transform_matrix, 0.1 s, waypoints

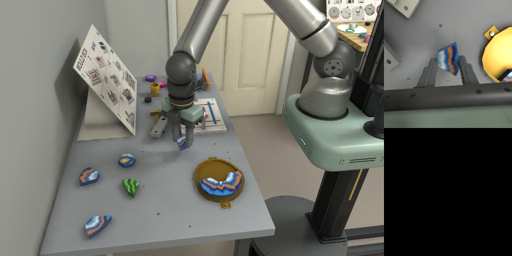R 506 96 54, 0 0 -100, -72 69 0, 37. Camera 572 840 612, -10 -82 -57, -99 13 0
matrix: -0.695 -0.719 -0.001 0.506 -0.719 0.695 0.002 0.096 -0.001 0.002 -1.000 0.054; gripper: 0.037

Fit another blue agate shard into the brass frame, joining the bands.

matrix: -0.995 -0.099 -0.003 0.492 -0.099 0.995 0.002 0.125 0.003 0.002 -1.000 0.063; gripper: 0.033
